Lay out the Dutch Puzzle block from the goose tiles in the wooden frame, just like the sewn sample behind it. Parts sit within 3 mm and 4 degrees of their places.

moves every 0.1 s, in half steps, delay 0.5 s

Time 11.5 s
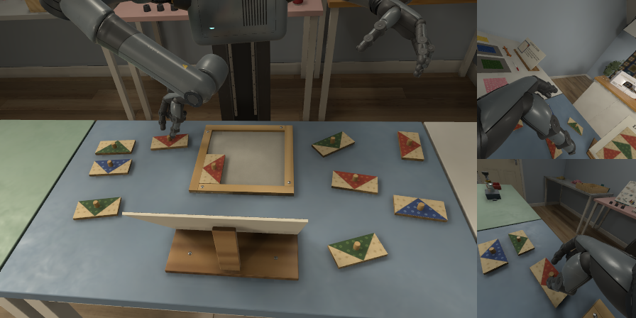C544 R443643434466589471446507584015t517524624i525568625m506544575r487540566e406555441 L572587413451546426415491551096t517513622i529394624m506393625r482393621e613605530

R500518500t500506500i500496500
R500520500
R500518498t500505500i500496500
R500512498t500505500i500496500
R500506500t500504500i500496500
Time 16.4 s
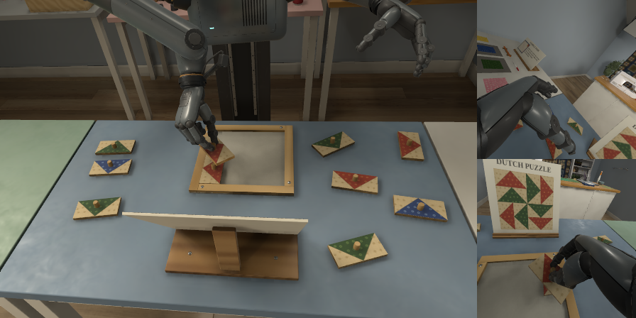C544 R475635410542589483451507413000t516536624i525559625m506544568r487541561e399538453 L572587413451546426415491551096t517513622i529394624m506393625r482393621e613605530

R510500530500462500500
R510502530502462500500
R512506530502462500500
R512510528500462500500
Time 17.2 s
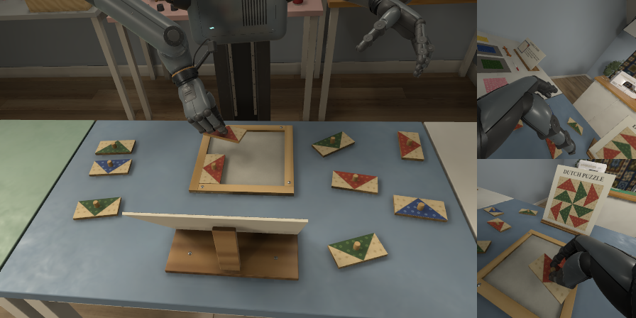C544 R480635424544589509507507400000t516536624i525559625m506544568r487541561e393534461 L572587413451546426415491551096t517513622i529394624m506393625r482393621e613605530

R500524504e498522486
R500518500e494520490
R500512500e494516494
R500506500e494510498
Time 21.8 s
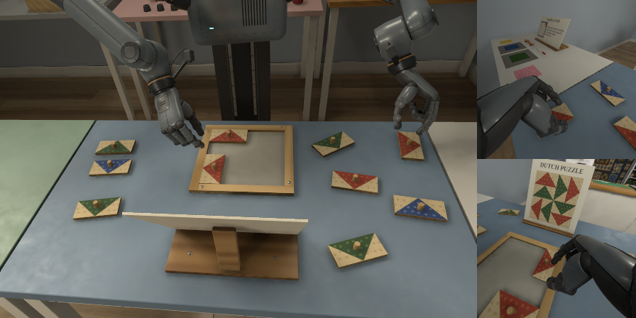C544 R463635410547588502484510402015t517524624i525568625m506544574r487540566e382541471 L597640415474586455408492538018t517479624i525433625m506456575r487460566e616595531

R420476511500538502500 L502500500502500500500i500499500
R422474519500538502500 L500500500
R424472525500538500500
R428472529500536500500
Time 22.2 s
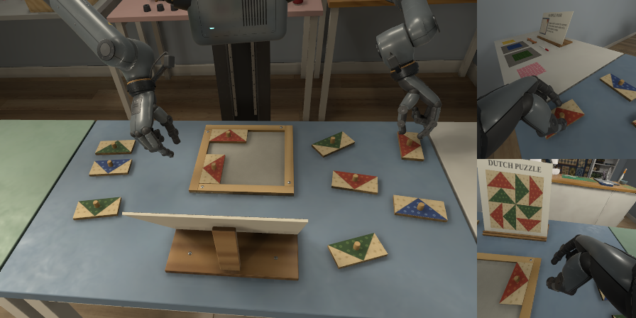C544 R446632403546588488456511411015t517524624i525568625m506544574r487540566e376543481 L600644417476588458408493538015t517476624i525433625m506456574r487460567e616594532

R440478527500528502500
R458484518500514502500
R476490508
R490496502
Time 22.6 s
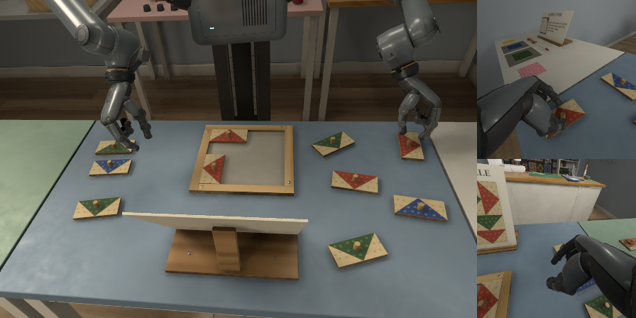C544 R429626407540588476432511427015t517524624i525568625m506544574r487540566e370549497 L600644417476588459408492538015t517475624i525432625m506456575r487460566e617594532

hold
R500500500
hold
L500504498t500495500i500506500
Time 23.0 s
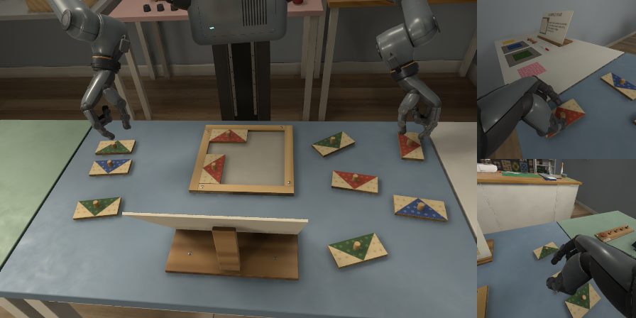C544 R419622411536588470423510437015t517524624i525568625m506544574r487540566e369554509 L600644417476588459408493538015t517475624i525432625m506456575r487460566e617594531

L498512496
L498518496t500495500i500506500
L498520496t499496500i499506500
L500516498t499496500i499506500
L500508500t500496500i500506500
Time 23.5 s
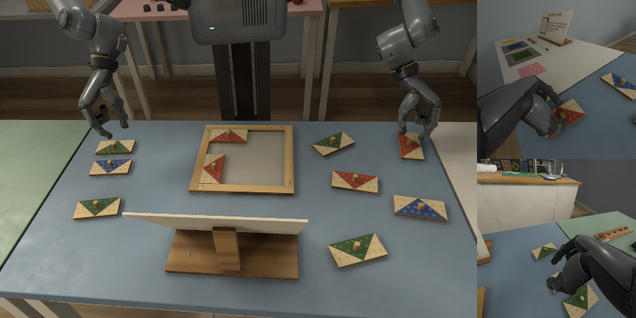C544 R418622411536588471424510436015t517524624i525568625m506544574r487540566e369554510 L600644417476588459408493538014t517475624i525433625m506456575r487460566e617594531

L500504502t500495500i499507500
L500504500t500499500i500503499
L500506500t501496499i500506497m500500498r500500499
Li500506497m500500497r500500497
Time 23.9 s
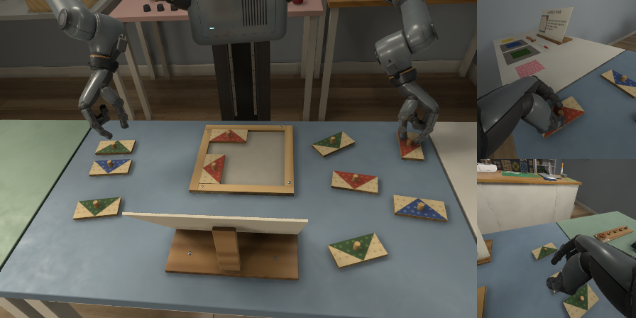C544 R418622411536588471424510436015t517524624i525568625m506544574r487540566e369554510 L600648416476588459408493538004t517469624i525441625m506456575r487460566e617595530

L500506502
Lt500496499m500500497r500500497
Lm500500497r500500497
hold
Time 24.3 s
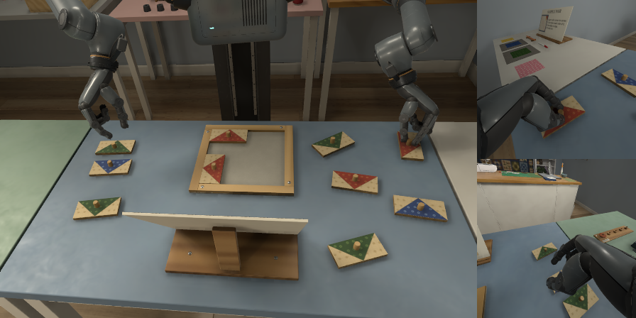C544 R418622411536588471424510436015t517524624i525568625m506544574r487540566e369554510 L600649416476588459408493538001t516467624i524443626m506456575r487460566e616595530

Lm500500497r500499498
L498490500
L496462498500498500500
L476442490500496500500t501497499i500505498
L440442477500494500500
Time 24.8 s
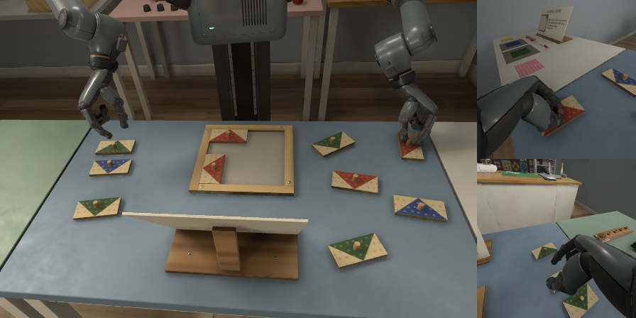C544 R418622411536588471424510436015t517524624i525568625m506544574r487540566e369554510 L600649416476588459408493538000t517466624i524443625m506456570r487460562e616595530

L414458469500492500500e511508414
L402478471500492498500t502495499e503522402
L394492481500492500500t501495499e493536400
L390496493500492502500e487532398
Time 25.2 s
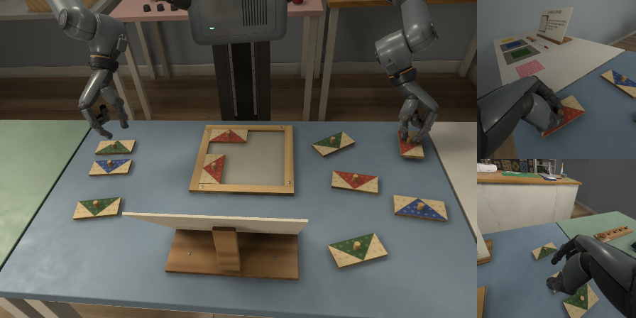C544 R419622411536588471424510436015t517524624i525568625m506544574r487540566e369554510 L599645416476588459407492537000t516467624i524444625m506456568r487459561e617594530

L388494505500492502500e483516394
L390494515502492500500e477506390
L390496521502494500500e467506390
L390496525502496502500e457508390
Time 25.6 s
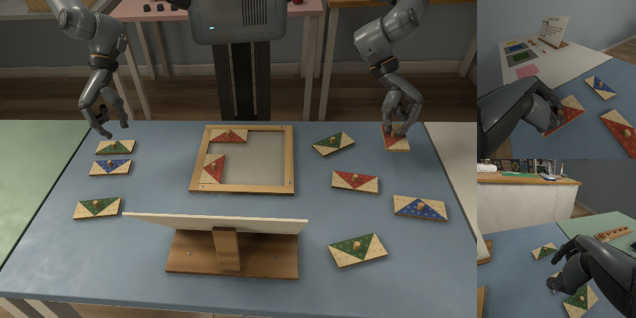C544 R418622411536588471424510436015t517524624i525568625m506544574r487540566e369554510 L580636410480588457405493531001t516467624i524444625m506456568r487459561e618598508

L398496527e455484390
L410496525e457438386
L420496523e451410389
L416500525e429410389
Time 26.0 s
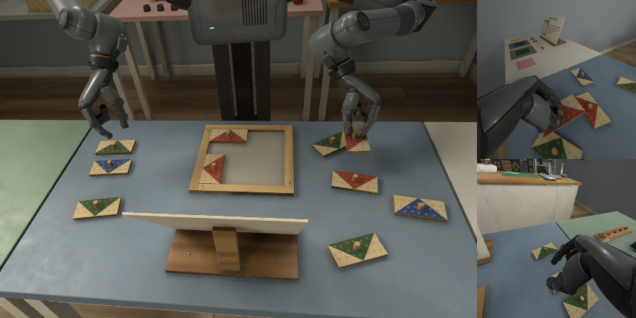C544 R418622411536588470424510436015t517524624i525568625m506544574r487540566e369554510 L556635412482588456403493525001t516467624i524444625m506456568r487459561e613601485

L404504529e403424393
L412516527502500500500e399452415
L428534523e411486443
L456538516e444508471
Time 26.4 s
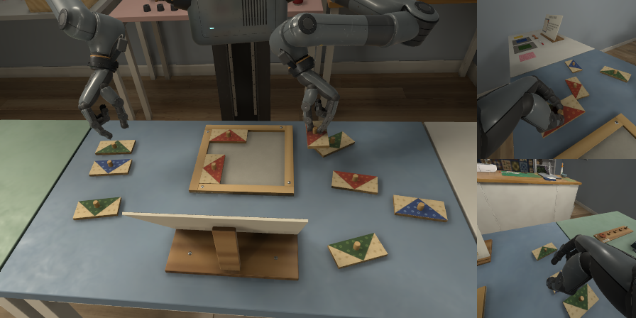C544 R418622411536588470424510436015t517524624i525568625m506544574r487540566e369554510 L535635418482588456403492523000t516467624i524444625m506456568r487459561e602590460

L484528506e478502488
L498518502e494496496
L500514500e492488496
L500508500e496486496
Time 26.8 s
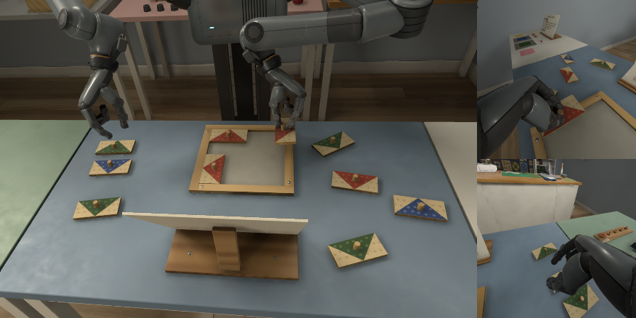C544 R418622411536588471424510436015t517524624i525568625m506544574r487540566e369554510 L517637423483588456403493523000t516467624i524444625m506456568r487459561e582580441

Le496488498
hold
hold
hold
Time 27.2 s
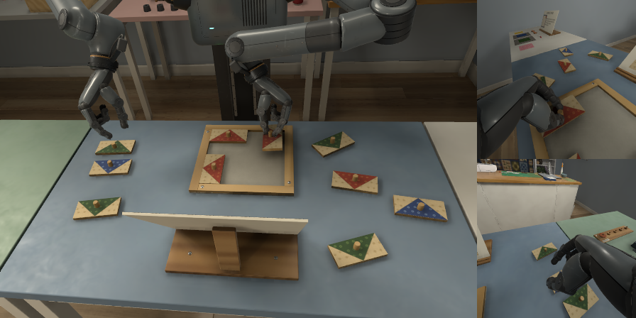C544 R419622411536588471424510436015t517524624i525568625m506544574r487540566e369554510 L513643425483588456403492523000t516467624i524444625m506456568r487459561e578580439

hold
L504504496504502506500e510480504
L506510492508502512500e522470508
L506514494506502510500t502495499e516482508
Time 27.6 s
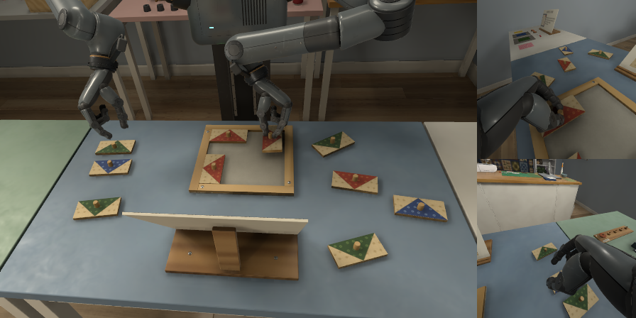C544 R418622411536588471424510436015t517524624i525568625m506544574r487540566e369553510 L513644425483588456403492523000t516467624i524444625m506456568r487459561e578578439

L504516500
L506512504
L510506508
L508502506
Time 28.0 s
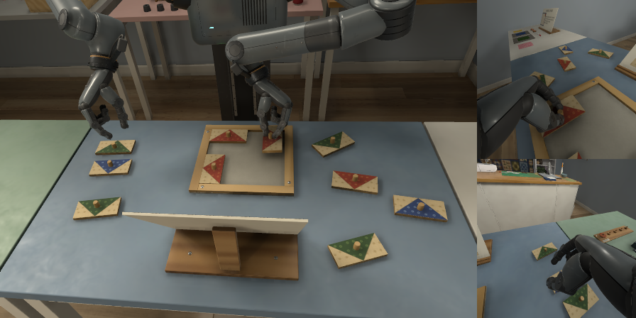C544 R418622411536588471424510436015t517524624i525568625m506544574r487540566e369554510 L513645424480588458403489524000t516467624i524444625m506456568r487459561e580575440

L504502502
hold
L500502500
hold
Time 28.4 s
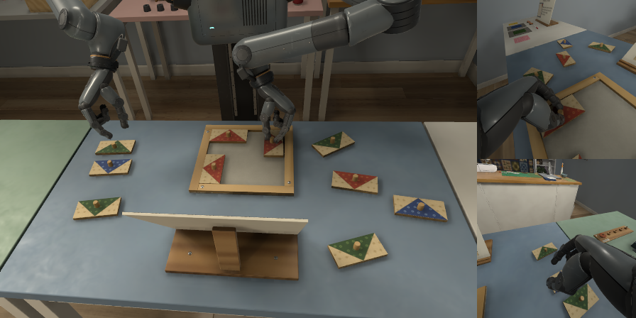C544 R418622411536588471424510436015t517524624i525568625m506544574r487540566e369554510 L514648424477589460404486524000t516467624i524444625m506456568r487459561e582575441

L500502500
hold
hold
L500500500t501498499i500502499
Lt500499500i500500501
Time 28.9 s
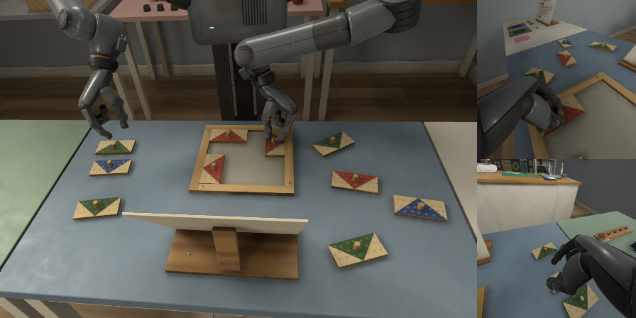C544 R418622411536588471424510436015t517524624i525568625m506544574r487540566e369554510 L515648425477589460404486524001t516467624i524444625m506456568r487459561e582575441

Lt500501500i500499500
L500494500t500502500i500498500
L504472496t500502500i500497500
L512448490500502498500t500503500i500497500e514452508
L538446470498504498500t501508500i501491500m500500503r500501502e534426524
L563454449496506498500t501506500i501491500m500500505r500501504
L579472437498506498500m500500505r500501505
L585488431498506498500m500500504
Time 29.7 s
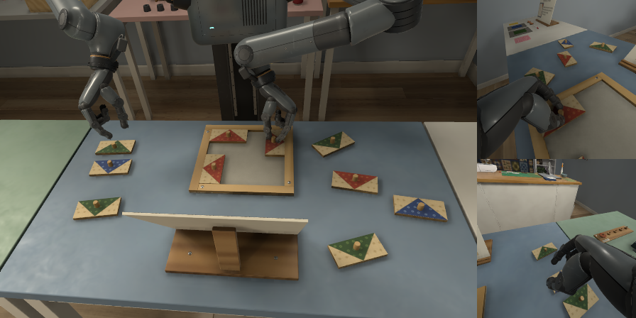C544 R418622411536588471424510436015t517524624i525568625m506544574r487540566e369554510 L515647425477589460404486524003t516469624i524442625m506456568r487459561e582575441

L587496429496506498500r500500502e563490565
L587498429496508496500r500500501
L585500431496508496500
L583504433496506498500
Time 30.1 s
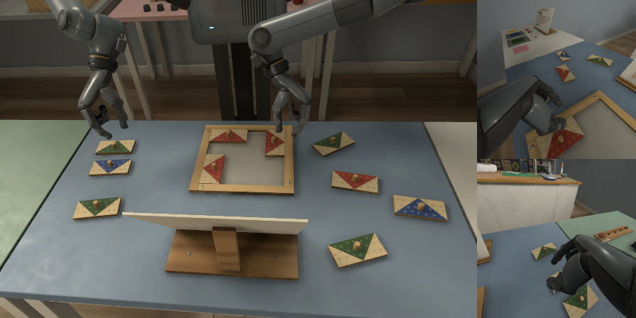C544 R418622411536588471424510436015t517524624i525568625m506544574r487540566e369554510 L525636417477588460405487528014t517475624i525434625m506456572r487460563e590562446

L575516439496506498500
L561530451496504498500
L536532472496502498500
L510526492
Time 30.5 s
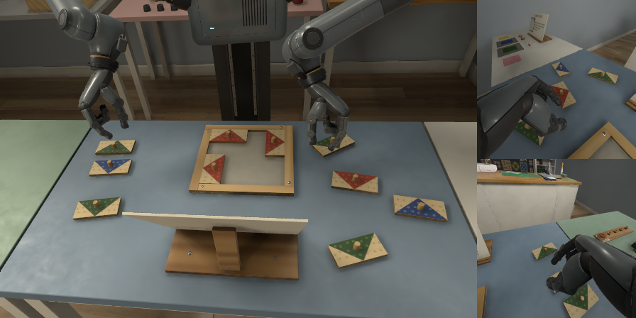C544 R418622411536588471424510436015t517524624i525568625m506544574r487540566e369554510 L546635399476588459406490533015t517476624i525432625m506456574r487460566e606558463

L498518500
L498512500500500500500
L500506500
hold
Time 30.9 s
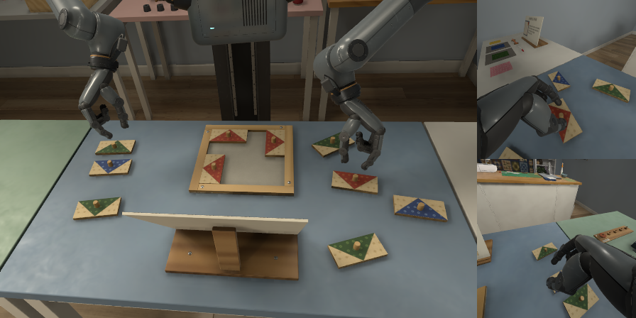C544 R419622411536588471424510436015t517524624i525568625m506544574r487540566e369554510 L559640389476587458407492537015t517476624i525432625m506456575r487460566e609559468

hold
hold
L500510500t500494500i500506500
L502520500
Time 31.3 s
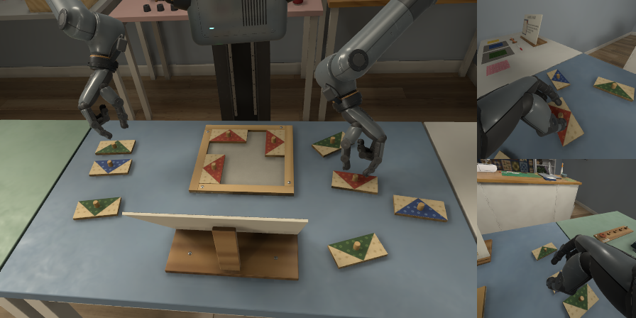C544 R418622411536588471424510436015t517524624i525568625m506544574r487540566e369554510 L559643389476587458407492537015t517476624i525432625m506456575r487460566e609561467

L502524500i500507500
L502520500t500495500i499507500
L500514502t500496500i500507500
L500506500t500496500i500507500
L500504500t500495500i499507499
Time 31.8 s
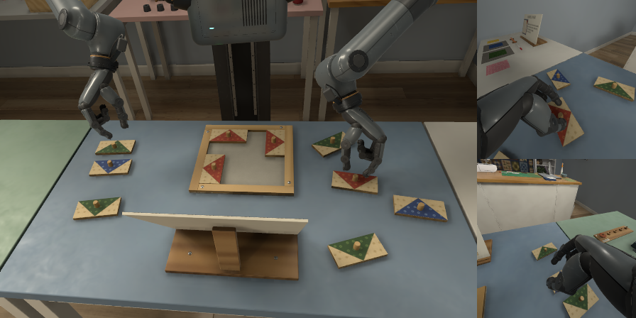C544 R418622411536588471424510436015t517524624i525568625m506544574r487540566e369554510 L559645389476587458407492537011t517473624i525435625m506456575r487460566e609562466

Lt500497499i499505498
L500506500t500495498i499506497m500500498r500499498
L500508500m500500497r500500497
hold
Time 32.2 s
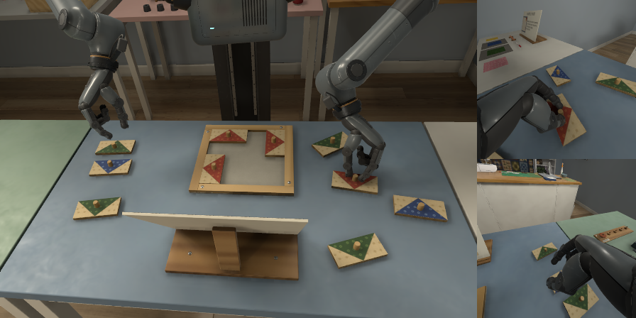C544 R418622411536588471424510436015t517524624i525568625m506544574r487540566e369554510 L559649389476587458407492537002t517468624i524442626m506456575r487460566e608563465

Lm500500497r500500497
hold
Lt500496499m500500497r500499498
L500502500
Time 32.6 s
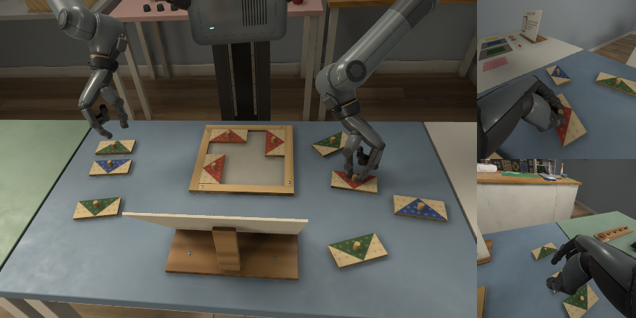C544 R418622411536588470424510436015t517524624i525568625m506544574r487540566e369554510 L559649388476587458407492537001t517467624i524444626m506456574r487460566e608563465

L498478500
L488450502500498500500
L454440506500494500500i500505498
L420448513500492500500e468488456
L400468513500490500500e445496433
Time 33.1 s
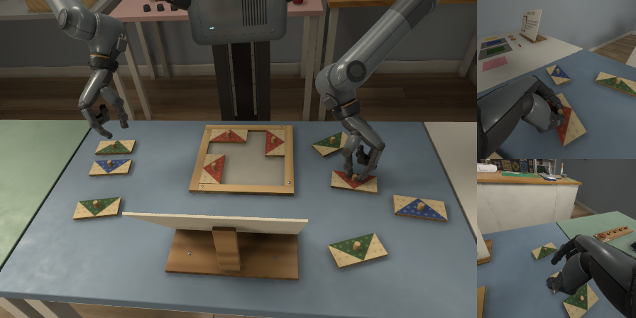C544 R418622411536588470424510436015t517524624i525568625m506544574r487540566e369554510 L559649388476587458407492537001t517467623i524443625m506456570r487459562e608563465

L392484513500490500500e433508425
L390494515500490500500
L390494515500488500500
L390498517500488500500t502496499r500500499
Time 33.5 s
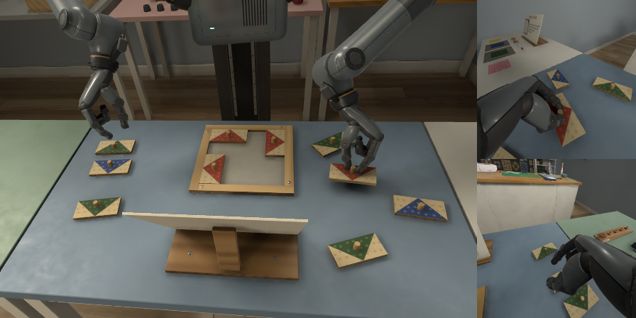C544 R419622411536588470424510436015t517524624i525568625m506544574r487540566e369554510 L553639390477587457406492534001t516467623i524444625m506456568r487459561e605560462

L394504517500490500500
L408520513500492502500
L428536509500494502500
L462536506
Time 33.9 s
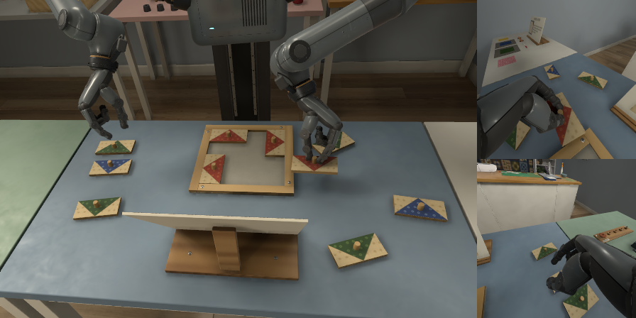C544 R418622411536588471424510436015t517524624i525568625m506544574r487540566e369554510 L530636393480587455404492527001t516467623i524444625m506456568r487459561e589563446

L490528502
L502518500
L502512500
L500506500
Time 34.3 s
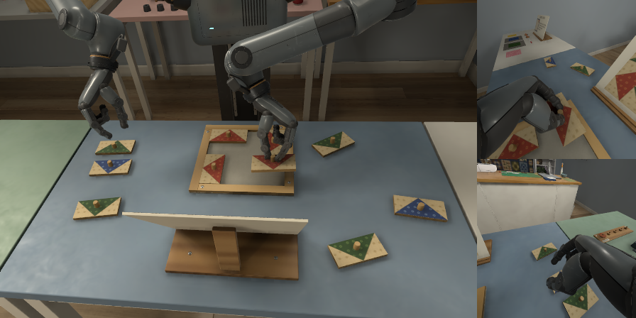C544 R418622411536588471423510436015t517524624i525568625m506544574r487540566e369554510 L508638396484587454402492519001t517468623i524444625m506456568r487459560e570570436

hold
hold
hold
L502504498504506506500
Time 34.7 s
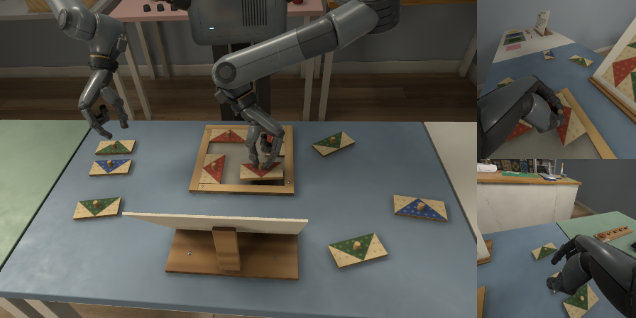C544 R418622411536588471424510436015t517524624i525568625m506544574r487540566e369554510 L505644396484587454402492519001t517468623i524444625m506456568r487459560e568572435

L502508496508510510500
L504512496506508506500
L502514498
L504510496
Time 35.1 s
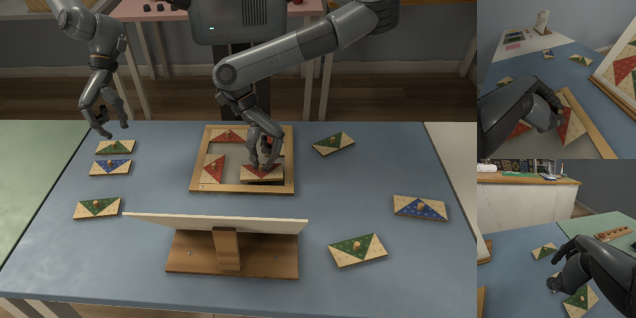C544 R418622411536588471424510436015t517524624i525568625m506544574r487540566e369554510 L505645396484587454402492519001t517468623i524444625m506456568r487459560e568573435

L506504492
L506504492
L504504496
hold
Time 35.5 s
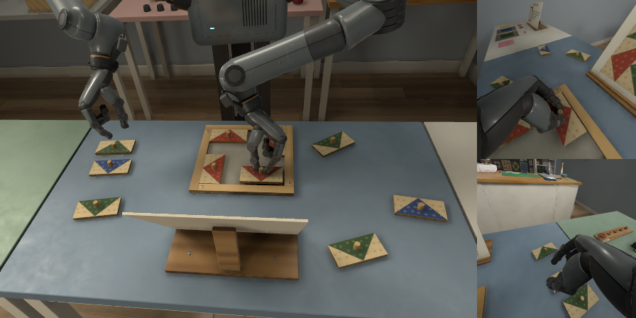C544 R419622411536588471424510436015t517524624i525568625m506544574r487540566e369554510 L505647395477588458404487524001t517468623i524444625m506456568r487459560e571573436

L500504500
hold
hold
L500502500t500497500i500502500
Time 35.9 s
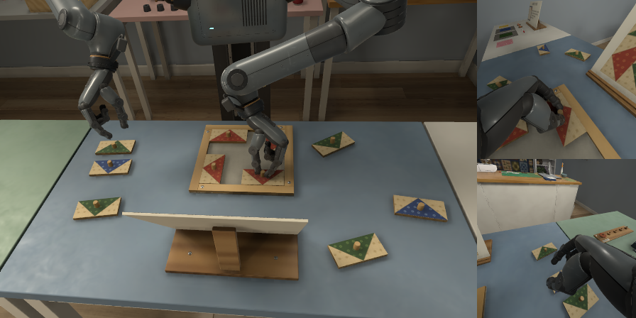C544 R418622411536588471424510436015t517524624i525568625m506544574r487540566e369554510 L506648394477588458404487524001t517468623i524444625m506456568r487459560e572573436

L500500500t499500500i500500501
Lt500501500i500499500
L500496500t500502500i500498500
L502476496t500502499i500497499
L508450488t500503500i500497500
L530444468498498500500t501507500i501490500m500500502r500500502
L549452443496498500500t501505500m500500504r500501504
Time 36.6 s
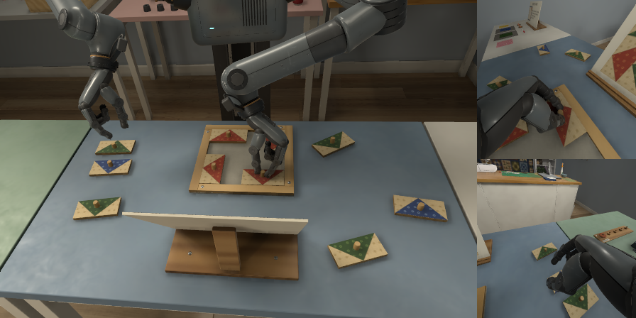C544 R418622411536588471424510436015t517524624i525568625m506544574r487540566e369554510 L506648394478588458404487524002t516469624i524444625m506456568r487459560e572573436

L563472427m500500505r500501505
L569488421498498498500i500497500m500500504
L571496419496498498500r500500503
L569498419496498498500i500499500
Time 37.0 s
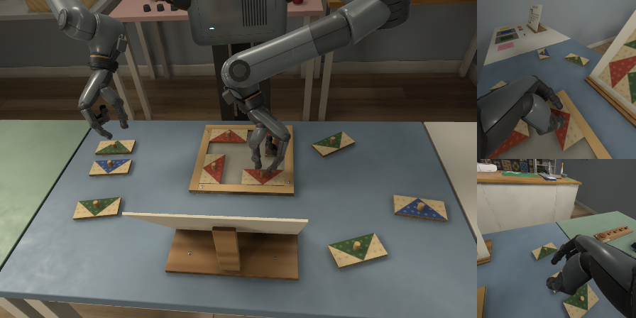C544 R418622411536588471424510436015t517524624i525568625m506544574r487540566e369554510 L508641392478588458404487524006t516471623i525441625m506456568r487459560e573570437

L569498419496498498500m500500501
L571498419496498498500
L571500419496498498500
L567506421496498498500
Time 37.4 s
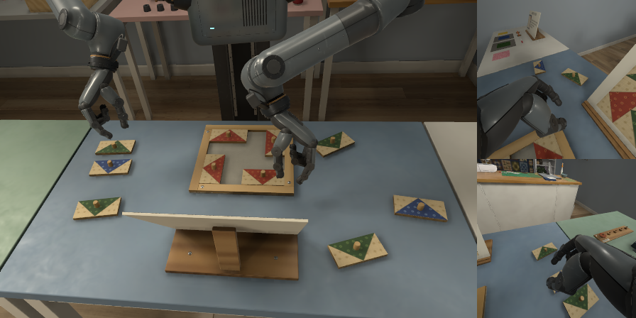C544 R419622411536588471424510436015t517524624i525568625m506544574r487540566e369554510 L523635374479587455403488522014t517475623i525433625m506456574r487460566e582566441

L557520433496498498500
L543532448
L524532470
L506526492
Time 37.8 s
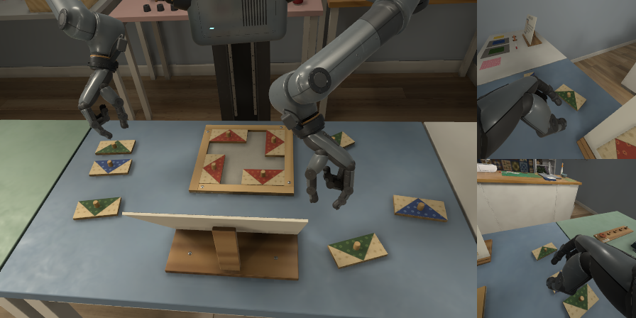C544 R418622411536588471424510436015t517524624i525568625m506544574r487540566e369554510 L537635358481586454403490521015t517476623i525432625m506456575r487460567e584567442

L500516502498498500500
L498510502
L498506500
L498504500
